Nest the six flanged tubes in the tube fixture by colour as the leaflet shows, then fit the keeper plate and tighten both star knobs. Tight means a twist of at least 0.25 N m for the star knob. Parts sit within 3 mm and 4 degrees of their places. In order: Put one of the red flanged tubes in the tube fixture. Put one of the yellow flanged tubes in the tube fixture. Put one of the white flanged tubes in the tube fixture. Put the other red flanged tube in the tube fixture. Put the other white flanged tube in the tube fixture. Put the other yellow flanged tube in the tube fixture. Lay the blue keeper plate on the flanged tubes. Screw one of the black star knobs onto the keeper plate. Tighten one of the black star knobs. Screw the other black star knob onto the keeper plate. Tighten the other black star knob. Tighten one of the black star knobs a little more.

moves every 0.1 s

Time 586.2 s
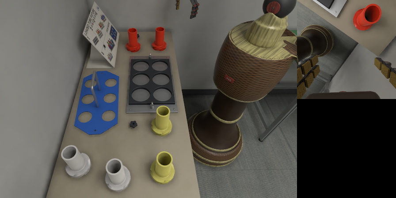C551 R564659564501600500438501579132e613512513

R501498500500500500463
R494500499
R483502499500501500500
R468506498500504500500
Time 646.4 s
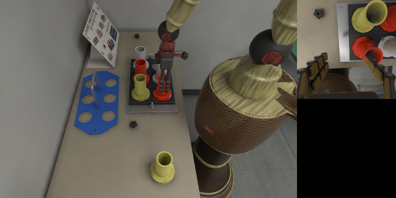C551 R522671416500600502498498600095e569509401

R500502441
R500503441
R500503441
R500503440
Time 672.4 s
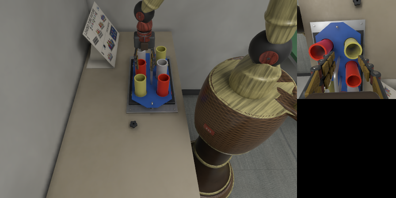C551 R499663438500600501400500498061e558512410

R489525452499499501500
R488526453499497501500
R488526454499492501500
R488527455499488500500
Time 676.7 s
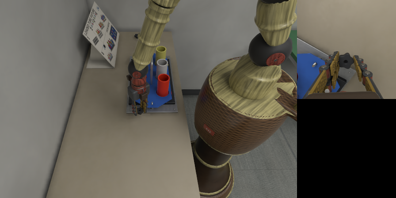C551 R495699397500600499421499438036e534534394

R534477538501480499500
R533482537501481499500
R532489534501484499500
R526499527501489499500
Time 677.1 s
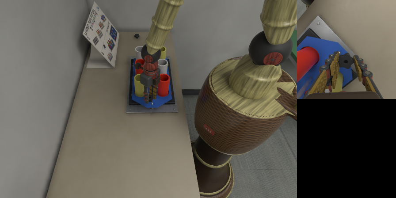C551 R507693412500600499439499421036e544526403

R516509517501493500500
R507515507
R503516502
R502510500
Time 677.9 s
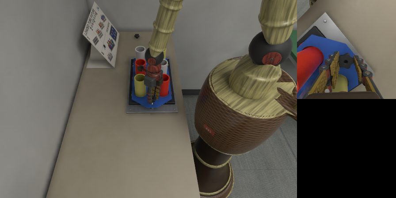C551 R510699415501600500442500419036e542531407

hold
hold
R500500499
R500501499
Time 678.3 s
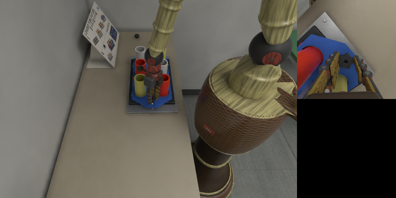C551 R510700415501600500442500419036e541531407

R500503499
R501504500
R502504500
R502504500
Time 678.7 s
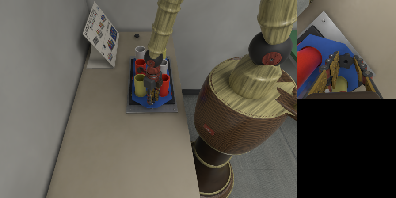C551 R510702415501600499442500419036e540533407

R501504500
R501506500
R500504500
R501504500
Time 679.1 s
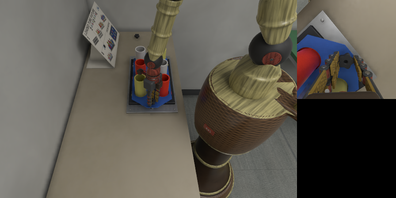C551 R510704415501600499442500419037e538535407

hold
hold
R500500501500522500500
R500500501500545500500
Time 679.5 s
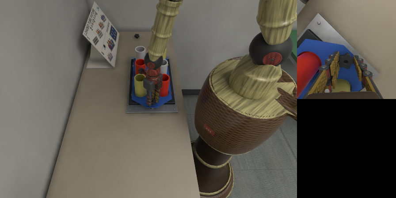C551 R510705415501600499427500431036e538535408

R500500501500556501500
R500500501500557501500
R500499501500557500500
R501499501500557501500
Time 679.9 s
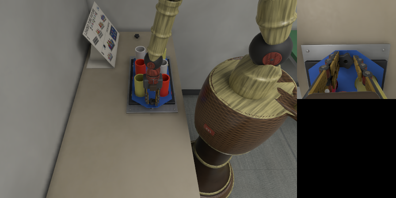C551 R509705415500600499400500505036e537535408

R501499501500557501500
R502499501499557501500
R502499500499556501500
R502499500500556501500
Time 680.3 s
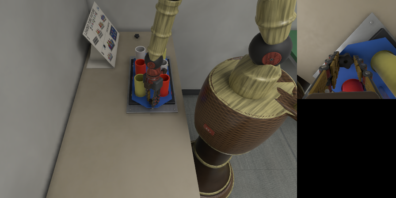C551 R509705415500600499427500568036e537535408

R502499500500556500500
R503499500500557501500
R503499500500556501500
R503499499500556501500
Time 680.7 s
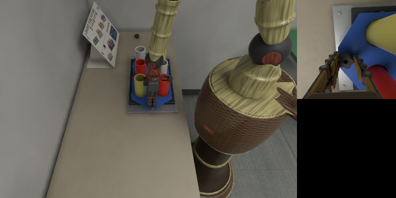C551 R509705416499600500498500600036e537534408

R503499499500556501500
R503499499499557501500
R503499498499557501500
R502499498499556500500e497501500
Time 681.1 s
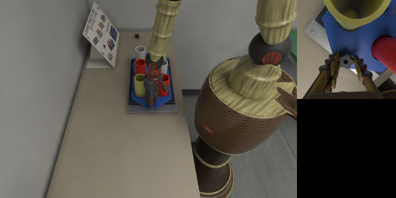C551 R510705416500600501577499564036e537535408

R502499498499556501500
R502499498499557501500
R502499498499557501500
R502499498499556501500
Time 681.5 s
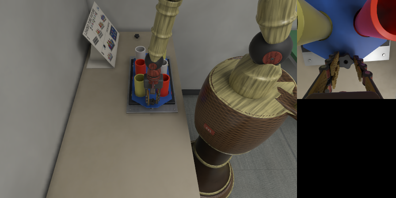C551 R510705415501600501599499489036e537535407

R501499498499556501500
R501499498499557501500
R501499498500557501500
R500499498500556501500
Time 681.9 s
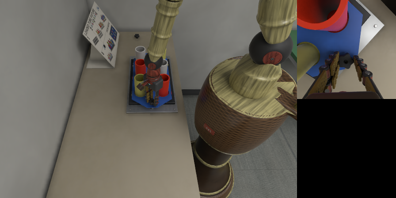C551 R510705415502600501561499421036e538535407

R500499498500556501500
R500499498500553501518
R500499499500535501500
R501499499500514501500
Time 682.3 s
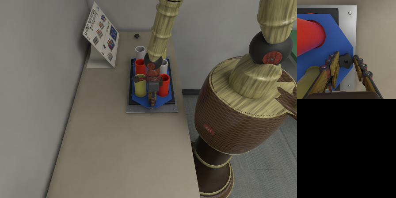C551 R510705415502600500507500400036e538535407

R501499499500503501500
hold
hold
R501498500500495501500
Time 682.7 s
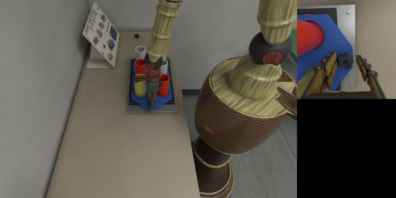C551 R510705414501600500504500400055e538535407

R501498501500476501500
R502498501500455500500
R502498501500444500500
R502498500501442500500
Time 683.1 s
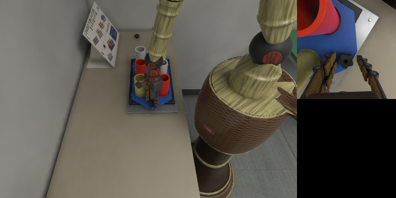C551 R510705415501600500554500416055e538535407

R502499501501442500500
R501499500500441500500
R501498501500441500500
R501498501500441500500
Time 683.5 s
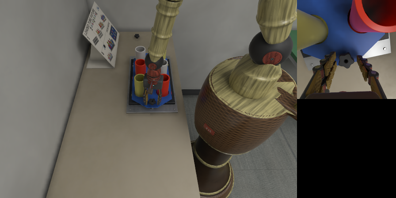C551 R510705415500600501600500494055e538535407

R501498501500442500500
R501499501500442500500
R501499500501441500500
R501499500501441500500
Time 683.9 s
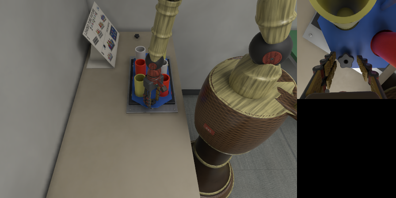C551 R510705415500600501571500570055e537535408

R500498500500442500500
R500498500500442500500
R501498500500441500500
R501498500500441500500
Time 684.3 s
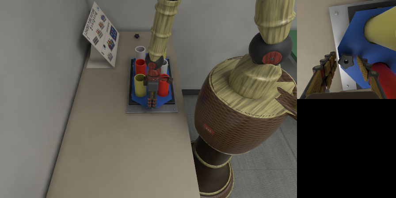C551 R510705415499600500496500600055e536534408

R501498499500441500500
R500499499501441500500
R501499499501442501500
R501498499500442500500
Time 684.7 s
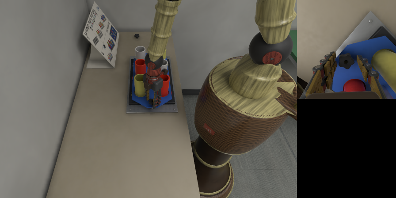C551 R509705415499600500423500564055e536535408

R502498499500442500500
R501498499500441500500
R502499499500441500500
R501499499500445500475
